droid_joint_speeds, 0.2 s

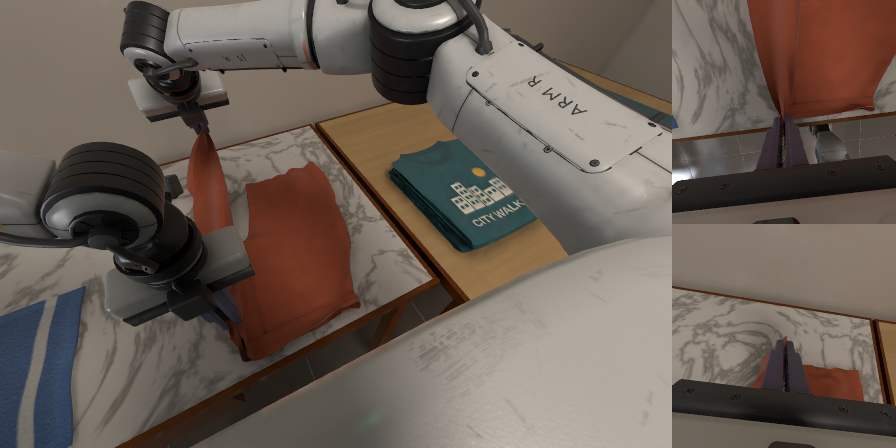R joints 102 -1 -107 54 -104 60 61, 718 17 378, 64 3 -77, 5 -100 0, 4. L joints 112 23 -111 122 -78 69 96, 324 59 290, -1 0 -100, 5 -100 0, 6. Torso joints 367. Base. Head -25 52. Camera 138 -32 684, 56 -26 -79, -42 -91 0

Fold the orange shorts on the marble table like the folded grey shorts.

[-0.01, -0.06, 0.02, -0.08, 0.03, -0.01, -0.07, 0.97, 0.02, 0.04, -0.01, 0.06, -0.04, -0.02, 0.06, 0.95, 0.000, 0.000, 0.000, -0.01, 0.00, 0.00]
